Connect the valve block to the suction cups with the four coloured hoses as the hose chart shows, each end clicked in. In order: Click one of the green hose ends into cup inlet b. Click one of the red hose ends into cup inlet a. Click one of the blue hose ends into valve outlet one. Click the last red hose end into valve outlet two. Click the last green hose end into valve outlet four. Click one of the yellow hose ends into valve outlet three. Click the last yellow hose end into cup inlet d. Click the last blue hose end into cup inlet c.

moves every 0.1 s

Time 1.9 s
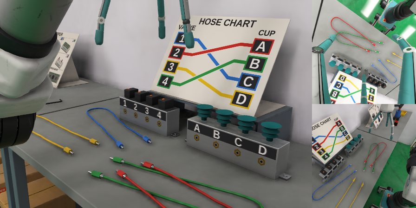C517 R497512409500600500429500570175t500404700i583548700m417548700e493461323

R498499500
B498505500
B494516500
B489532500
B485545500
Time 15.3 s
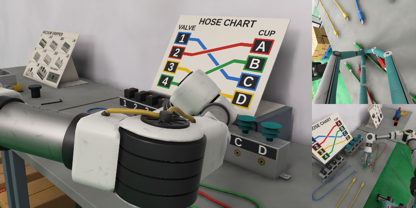C517 R481596448443575533565566462000t500497696i506501700m494500700e499539338

hold
R499498500
R499492500
R499485500
R499477500
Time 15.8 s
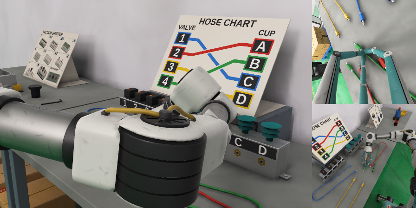C517 R481594448443575533565566462000t500498696i506501700m494500700e499539338

R498472500
R498471500
R498474500
R498482500
hold
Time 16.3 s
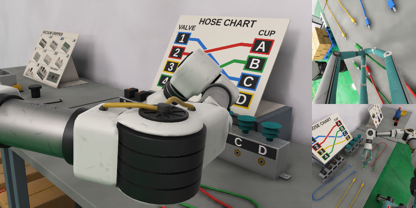C517 R481585448443575533565566462000t500498696i506501700m494500700e499537338

hold
R499497500
hold
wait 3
R503496499500506499500
R508494498500514499500
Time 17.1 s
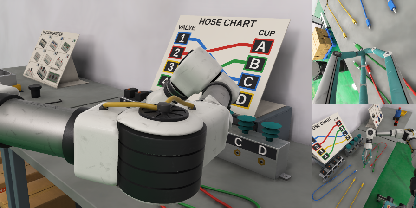C517 R481584448443575533565566462000t500498696i506501700m494500700e499537338

R514492496500523499500
R519492495500529499500
R522493495500533499500
R524494495500535499500
R525495495500536499500
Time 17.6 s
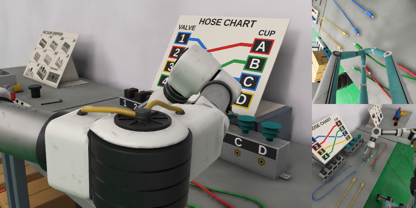C517 R490582448460576551547565440000t500498696i506501700m494501700e494535326

R525496495499536500500
R525498496499536500500
R525499497499536500500
R525500497500536499500
R525501498500536499500
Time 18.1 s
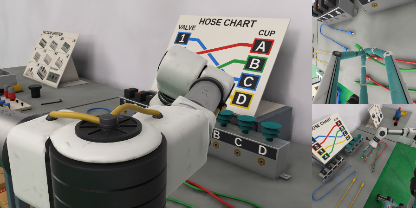C517 R502582447489577563514564424000t500498696i507500700m494501700e487533316

R524502499499536499500
R525504500499536500500
R525505501499536500500
R524506502499536500500
R524506503499537500500
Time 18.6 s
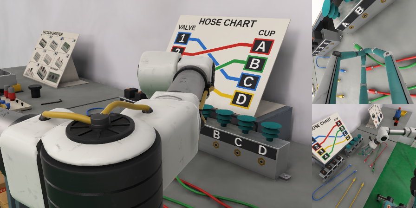C517 R513584447516578561480563425000t500498696i507500700m495501700e487532316

R524507504499537500500e516498523
R523507505499537500500e519497529
R520507506499536499500
R515506506500532499500
R511504505500527499500
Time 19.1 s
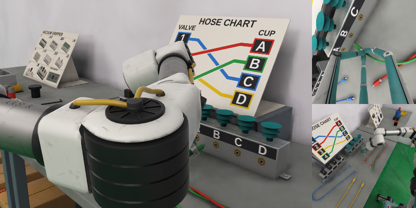C517 R525588448544579543445562444000t500499696i507500700m495501700e495532327

R506501503500519499500
R503499502t500532483
hold
hold
hold
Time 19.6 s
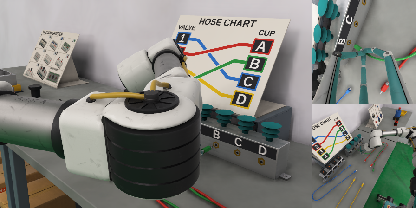C517 R528588448551578536437562454000t500499696i507500700m495501700e498532333

hold
R503499504498499502500
R507498508497498503500
R508498509497497504500
R507498508
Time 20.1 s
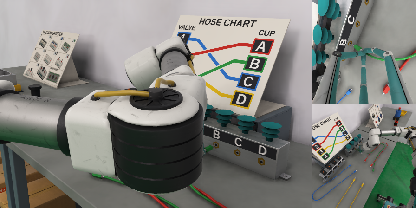C517 R529588450548580534436559451000t500499696i507500700m495501700e499532336

R503497505499498502500
R501498503499499501500
hold
hold
hold
R500498499
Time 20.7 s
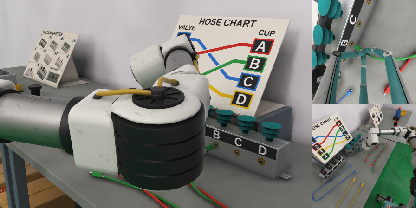C517 R530588451546582534435557450000t500499696i507500700m495501700e499532337

R501498499
R502498500
R502498502
R501499503501501499500
R501499503502501498500
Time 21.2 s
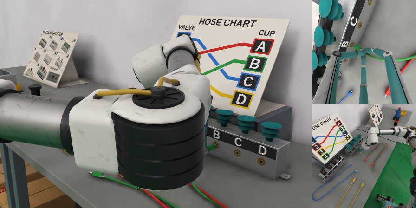C517 R532588451546582534435558450000t500499696i507500700m495501700e499532338

R500499503504501496500
R501499503505502495500
R503498505
R505498507
R508497509
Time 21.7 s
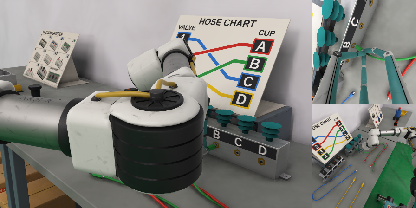C517 R532588452550578537437562454000t500500695i507501700m495503700e499532337

R509497510
R511497511
R512497511
R513497511
R513497511
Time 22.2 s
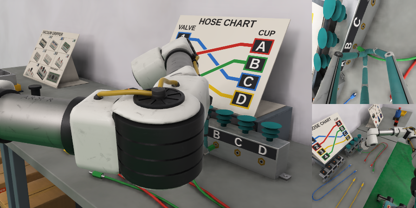C517 R534588454550579536436561453001t500504694i507505701m496507700e500532339

R513496511
R513496511t500526485e501497503
R513496511
R510498509
hold
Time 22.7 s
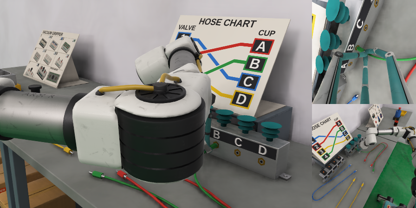C517 R536588455549579536436561453003t500505694i508506701m496508700e501531341

hold
hold
hold
R508497509
R509496510
R509495511
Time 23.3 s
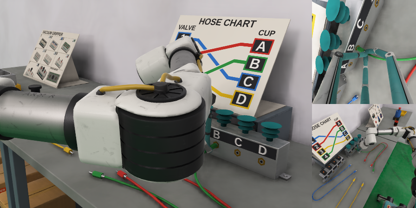C517 R536588456549579536436561453004t500505694i508506701m496509700e501531342

hold
hold
hold
hold
R505497506
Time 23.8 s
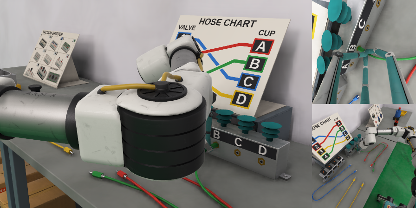C517 R536587457549579536436561453004t500505694i508506701m496509700e501531342

R502498503
R498498499
R495499496
R494499495
R494499496
